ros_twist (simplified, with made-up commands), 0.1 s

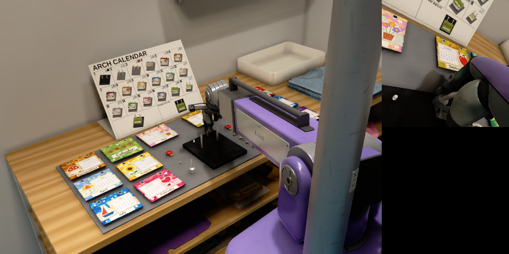R 690 -242 48, -1 1 -100, 86 -50 -1, 9, tips 13 35 122, 24 59 122, 6 60 123, -8 29 65, -17 31 56. Base. Camera -244 536 785, 69 -51 -51, -63 -78 -6

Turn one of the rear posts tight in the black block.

twist: {linear: {x: 0.004, y: -0.002, z: 0.004}, angular: {x: -0.04, y: 0.01, z: -1.87}}
gripper: {position: 0.000}
thumb: {thumb_x: 0.000, thumb_y: 0.000, thumb_z: 0.000}
index: {index_x: 0.000, index_y: 0.000, index_z: 0.000}
middle: {middle_x: 0.000, middle_y: 0.000, middle_z: 0.000}
ring: {ring_x: 0.000, ring_y: 0.000, ring_z: 0.000}
little: {little_x: 0.000, little_y: 0.000, little_z: 0.000}
cmd_vel: {linear: {x: 0.000, y: 0.000}, angular: {z: 0.00}}
